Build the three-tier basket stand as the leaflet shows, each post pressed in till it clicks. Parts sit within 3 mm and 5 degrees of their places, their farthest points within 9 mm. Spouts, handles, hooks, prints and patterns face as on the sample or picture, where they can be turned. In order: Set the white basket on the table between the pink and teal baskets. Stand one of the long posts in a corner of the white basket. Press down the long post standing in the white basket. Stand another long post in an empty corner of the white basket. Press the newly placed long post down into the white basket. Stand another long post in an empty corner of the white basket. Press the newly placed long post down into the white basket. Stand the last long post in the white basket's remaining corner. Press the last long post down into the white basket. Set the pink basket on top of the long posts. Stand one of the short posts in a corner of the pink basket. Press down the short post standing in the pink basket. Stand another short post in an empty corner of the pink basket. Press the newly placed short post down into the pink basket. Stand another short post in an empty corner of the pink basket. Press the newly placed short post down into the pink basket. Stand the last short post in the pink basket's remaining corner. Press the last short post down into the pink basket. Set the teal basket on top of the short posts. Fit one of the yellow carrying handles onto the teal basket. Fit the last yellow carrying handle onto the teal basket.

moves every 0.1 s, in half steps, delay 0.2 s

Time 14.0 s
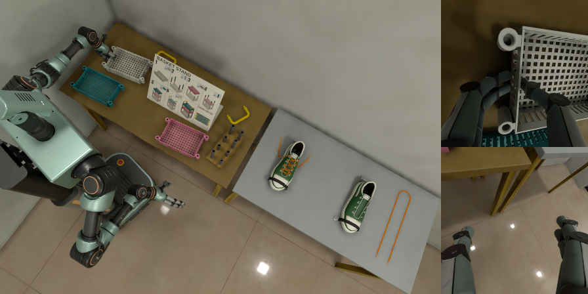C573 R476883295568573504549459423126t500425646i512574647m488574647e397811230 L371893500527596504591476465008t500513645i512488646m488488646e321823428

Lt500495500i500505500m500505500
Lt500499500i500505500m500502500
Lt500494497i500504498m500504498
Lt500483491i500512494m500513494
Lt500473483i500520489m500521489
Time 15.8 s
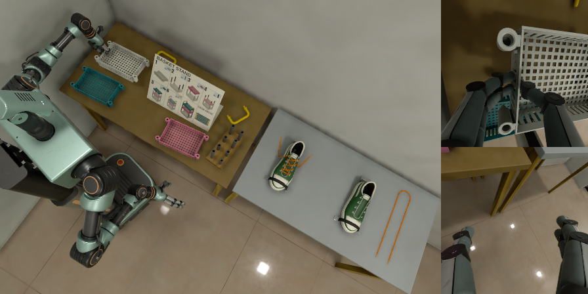C573 R476883295568573504549459423126t500425646i512574647m488574647e397811230 L371865489523597488584474453000t500508645i512494646m488493646e311817431

L538506400487518501500
L548520407493510499500
L556526409496504496500
L561520411500498494500
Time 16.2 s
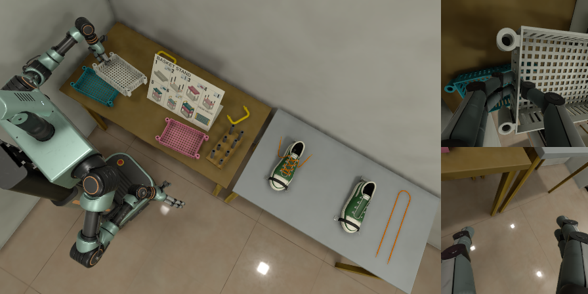C573 R476883295568573504549459423126t500425646i512574647m488574647e397811230 L377863467517595475577471442000t500508645i512494646m488493646e314824424

L562514409503494494500
L552520408511490494500
L538534408518486496500
L525552418521484493500
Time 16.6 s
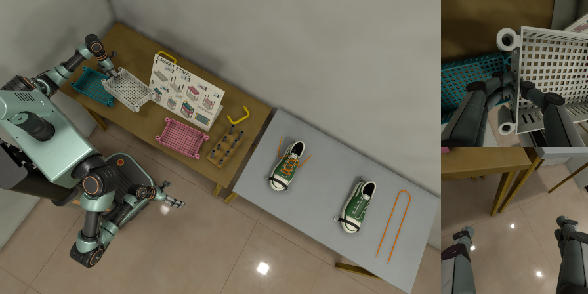C573 R476883295568573504549459423126t500425646i512574647m488574647e397811230 L390868448521595477577470444000t500508645i512494646m488493646e320836409

L517566429520482491500
L507560453514486494500
L501550470511490497500
L500542486
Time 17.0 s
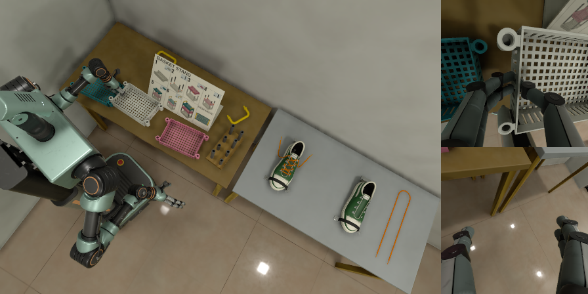C573 R476883295568573504549459423126t500425646i512574647m488574647e397811230 L396880431527596495582474449000t500508645i512494646m488493646e322843382

L500538494501498499500
L499534499
L499528499
L500516500
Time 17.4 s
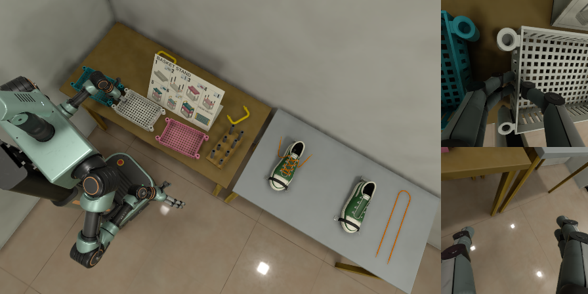C573 R476883295568573504549459423126t500425646i512574647m488574647e397811230 L396890429527596499584476451000t500508645i512494646m488493646e322843375

hold
hold
hold
hold
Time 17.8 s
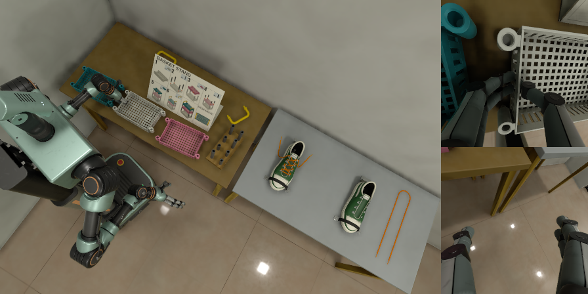C573 R476883295568573504549459423126t500425646i512574647m488574647e397811230 L396893429527596499584476451000t500508645i512494646m488493646e323843375

hold
L499498501
hold
hold
hold
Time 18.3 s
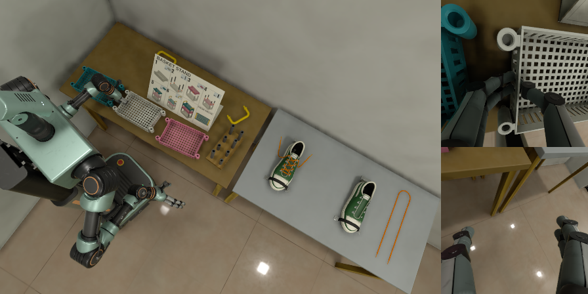C573 R476883295568573504549459423126t500425646i512574647m488574647e397811230 L396893429527596499584476451000t500508645i512494646m488493646e322843375

R518494507503498500500t500508500i500492500m500492500 Lt500485493i500512495m500512495
R540490514507494499500t500512500i500488500m500488500 Lt500499500i500501500m500501500
R558488518510492499500t500511500i500489500m500489500 Lt500501500i500499500m500499500
R568486522511492497500t500509499i500490499m500490499 Lt500502500i500497500m500497500
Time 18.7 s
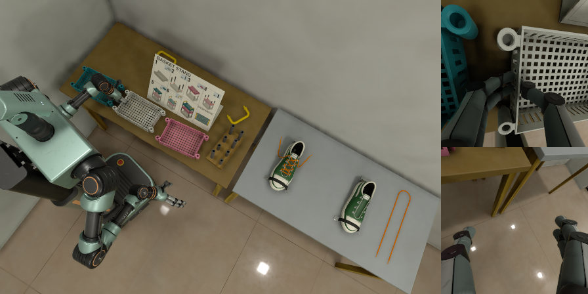C573 R480882297568573508551461423117t500432646i512566647m488566647e405810227 L396893429527596499584476451000t500509645i512493646m488492646e322843375

R576482528513490499500t500507500i500489500m500489500 Lt500503499i500496500m500496500
R578480532513488499500t500506500i500489500m500489500 Lt500507499i500491500m500492500
R578478535514490497500t500506500i500488500m500488500 L499500501t500508500
R575478538514490497500t500507500i500489500m500489500 Lm500494500
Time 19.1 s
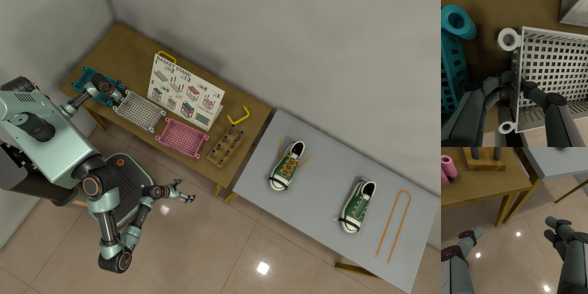C573 R496878303568571520556467424093t500442646i512553647m488553647e432804224 L396893429528596499584476451008t500513645i512488646m488488646e322843375

R572478538511490497500t500507500i500489500m500489500 Li500497500m500497500
R574476542513490496500t500508500i500488500m500488500 L497494500
R572476544514490497500t500509500i500488500m500488500 L499476499
R572476547514488497500t500509500i500488500m500488500 L499454499503500500500t500504500i500495500m500496500
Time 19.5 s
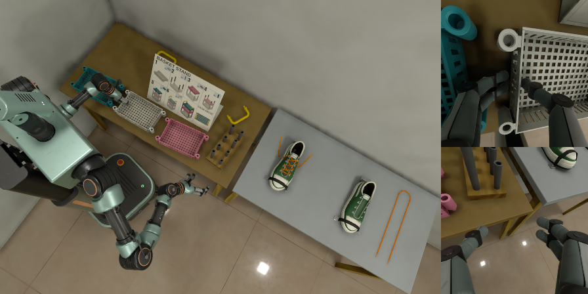C573 R513874312567567531561474425072t500451646i512539647m488539647e448800227 L396893429528596499584476451019t500519645i512483646m488482646e322843375

R568478545514488497500t500509500i500489500m500489500 L501440501t500507500i500493500m500493500
R567476549514488497500t500511500i500494500m500494500 L504434504504502499500
R565476554514488497500t500512500i500496500m500496500 L516442510513510493500i500496500
R564478555516488496500t500512500 L525456514521516487500
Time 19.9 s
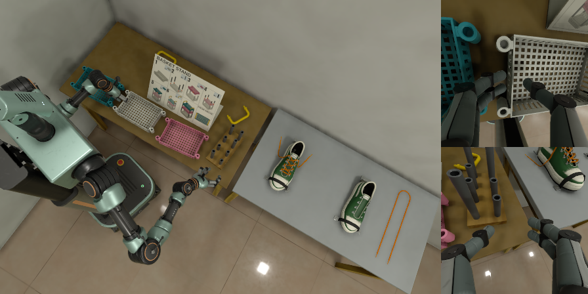C573 R531868324565561546568481429045t500464646i512526647m488526647e454805233 L397879430529596503583477449032t500525646i512476646m488476647e323843376

R564476558517488494500t500507498i500493498m500493498 L533460518524518484500
R557476559517486497500t500503500i500499500m500499500 L534462520527520484500
R551478562517484497500t500502500i500501500m500501500 L535462521528520483500
R545480565518484496500 L535464521527520484500
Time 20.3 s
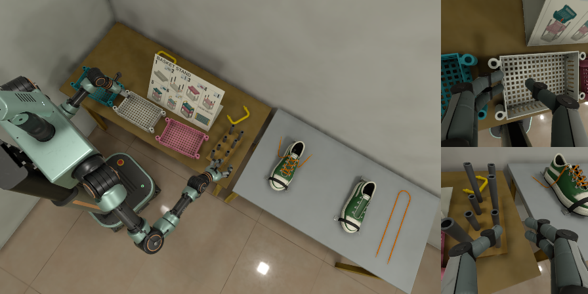C573 R544864336561554558574488433032t500473645i512522646m488522646e456816244 L404871433539591514573479435033t500526645i512475646m488475647e327843374

R534482565521484496500t500501500 L534464523527520484500
R524484564523482494500 L534462523528520483500
R510488555520484494500 L534462520528520483500
R496490547518484496500 L534464520527520484500
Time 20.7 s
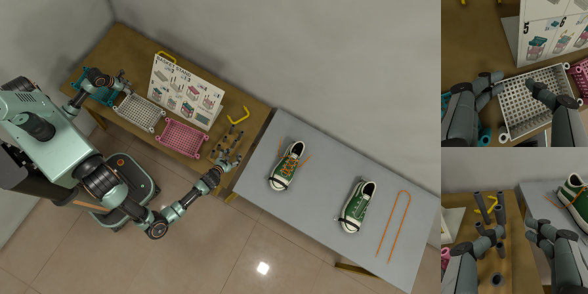C573 R552861351554542573581496442034t500474646i512525647m488525647e459824259 L413863439552582525560486421034t500526645i512475646m488475647e329844372

R487494535516486496500 L534464520527520484500
R487496521511492497500 L531466520524518484500
R492496511507496499500 L523474514518514487500
L513484510513508490500
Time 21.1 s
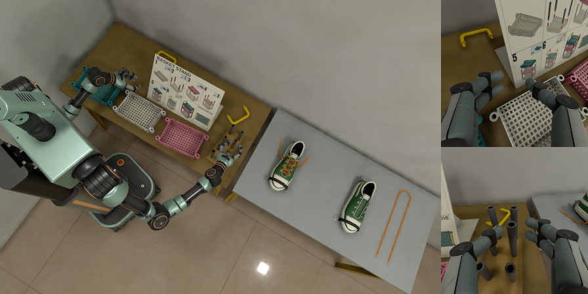C573 R551860359548532582586500449034t500474646i512525647m488525647e459827266 L421855443565569531546496411034t500526645i512475646m488475647e330844373

L506490506508504494500
hold
hold
hold
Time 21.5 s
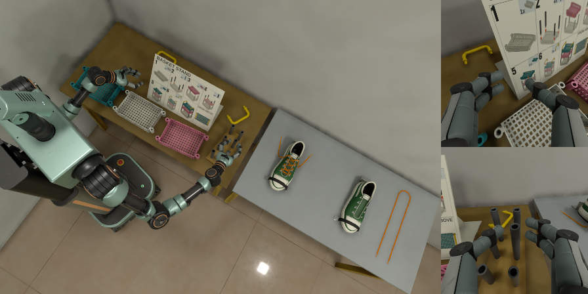C573 R551859359548531582586500450034t500474646i512525647m488525647e459828266 L423853445569564533543500409034t500526645i512475646m488475647e329844374

hold
hold
R496496499
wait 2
R497496500
hold
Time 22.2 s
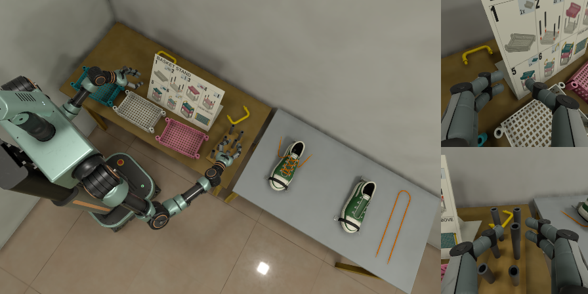C573 R551859359548531582586500450034t500474646i512525647m488525647e459828266 L423853445569564533543500410034t500526645i512475646m488475647e329844374

R499498501
R501508507
R504518513
R507524516 L497500500
R509524517
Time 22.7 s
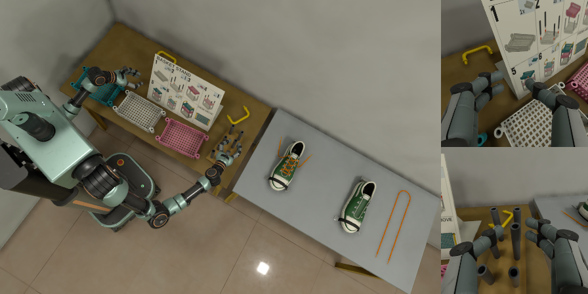C573 R551861361548531582586500450034t500474646i512525647m488525647e459829269 L423853445569564533543500410034t500526645i512475646m488475647e329844374

R507522516
R504518513
R501510507
hold
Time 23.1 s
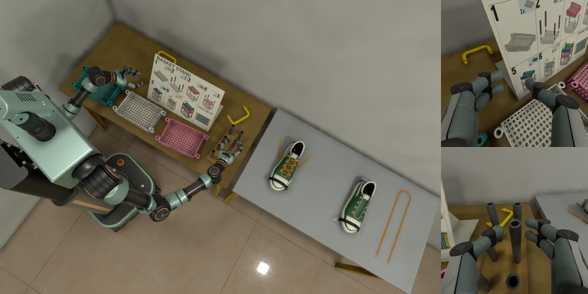C573 R553867364548531582586500450034t500474646i512525647m488525647e459830275 L423853445569564533543500410034t500526645i512475646m488475647e329844374

hold
Rt500504500i500496500m500496500
Rt500505500i500495500m500495500
Rt500505500i500495500m500495500
Rt500505500i500495500m500495500
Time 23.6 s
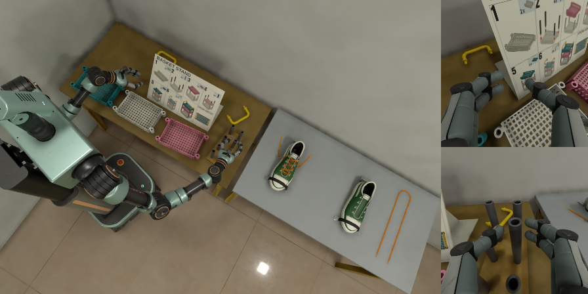C573 R554867365548531582586500450028t500477645i512522647m488522647e459830276 L423853445569564533543500410034t500526645i512475646m488475647e329844374

Rt500505500i500495500m500495500
Rt500505500i500495500m500495500
Rt500505500i500495500m500495500
Rt500500499i500495500m500500499
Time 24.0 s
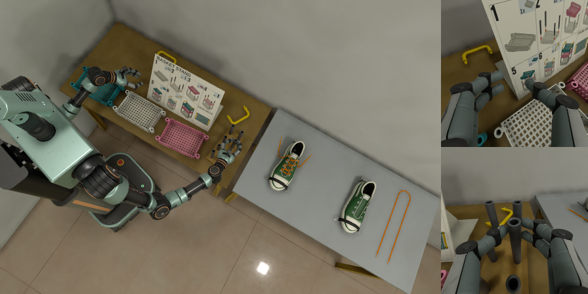C573 R554867365548531582586500450017t500482646i512517647m488517647e459830276 L423853445569564533543500410034t500526645i512475646m488475647e329844374

Rt500506497i500496498m500495498
Rt500519491i500487494m500486494
Rt500529485i500480490m500478491
Rt500530483i500478489m500476489
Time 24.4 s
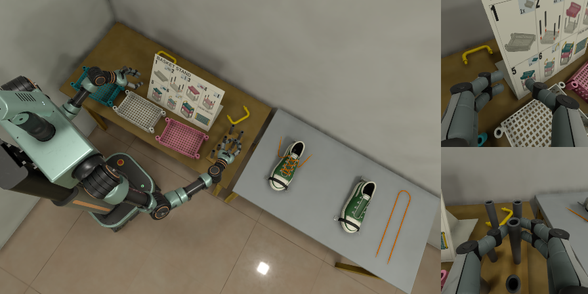C573 R554867365548531582586500450014t500484645i512514646m488516646e459830276 L423853445569564533543500410034t500526645i512475646m488475647e329844374

Rt500528484
Rt500527485i500477489
Rm500475489
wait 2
R499474499
R497450500500498500500
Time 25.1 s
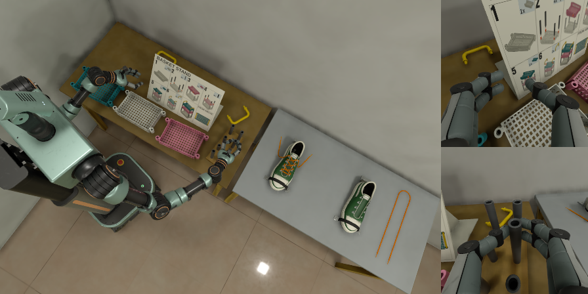C573 R554867365548531582586500450012t500486644i512514646m488516646e459830276 L423853445569564533543500410034t500526645i512475646m488475647e329844374

R494438500500494500500
R490426499500488500500
R482412501499480499500
R466406506497470500500
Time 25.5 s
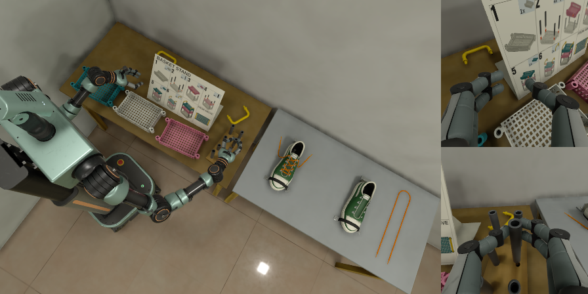C573 R553857365545531584588500452012t500486644i512514646m488516646e462827270 L423853445569564533543500410034t500526646i512475646m488475647e329844374

R441420509499464501500
R418440514499464501500
R401466517499466499500
R393484520499468499500
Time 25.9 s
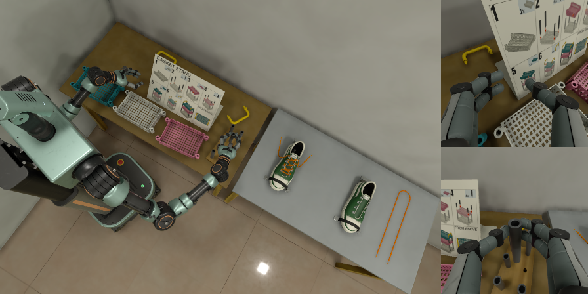C573 R543839366525533591596500474012t500486644i512514646m488516646e466820262 L423853445569564533543500410034t500526645i512475646m488475647e329844374

R393500520499472501500
R393508520499476501500
R391514519500478500500
R391516519500480500500
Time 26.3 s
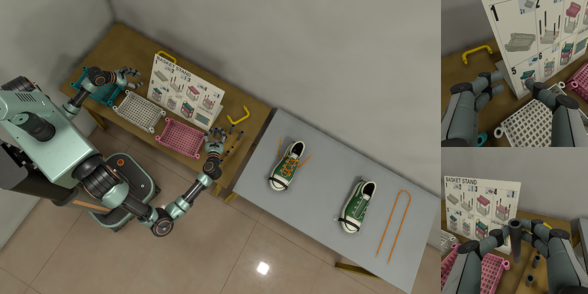C573 R520837371504534594600500495012t500486644i512514646m488516646e462821257 L423853445569564533543500410034t500526646i512475646m488475647e329844374

R391518519499482499500
R393520520499482499500
R393520520499484501500
R391520519499484501500
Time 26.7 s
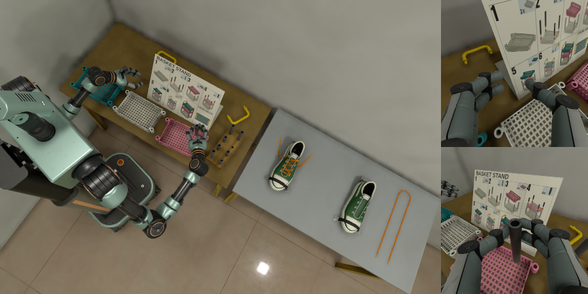C573 R496841375491535593600499510012t500486644i512514646m488516646e451828257 L423853445569564533543500410034t500526645i512475646m488475647e329844374

R391522519500484500500
R394520519500486500500
R394520519497486500500
R394520519497486500500t500526486m500475488
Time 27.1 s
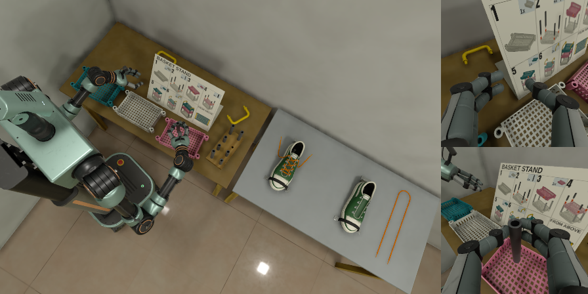C573 R472847379481535592598500521012t500486644i512514646m488516646e434837263 L423853445569564533543500410034t500526645i512475646m488475647e329844374

R395520517500486500500
R402518516500488500500
R425512513499490501500
R446508509
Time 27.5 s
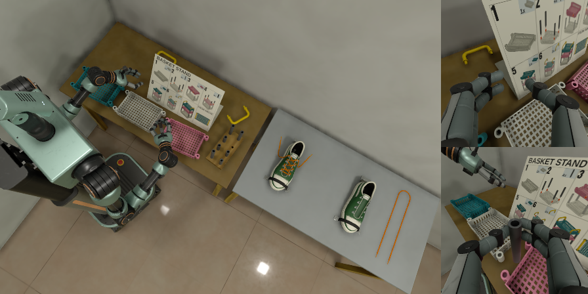C573 R449851383472536589595500530012t500486644i512514646m488516646e410842274 L423853445569564533543500410034t500526645i512475646m488475647e329844374

R475504503500496500500
hold
hold
hold
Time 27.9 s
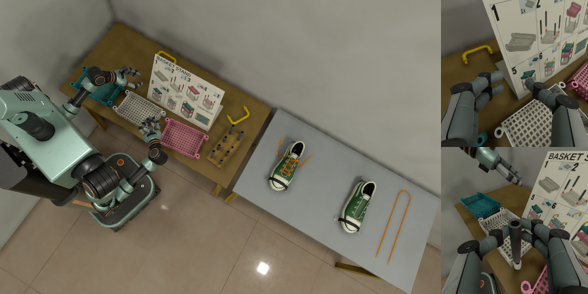C573 R439853385468536588594500534012t500486644i512514646m488516646e401841279 L423853445569564533543500410034t500526645i512475646m488475647e329844374

hold
hold
R500500497
hold
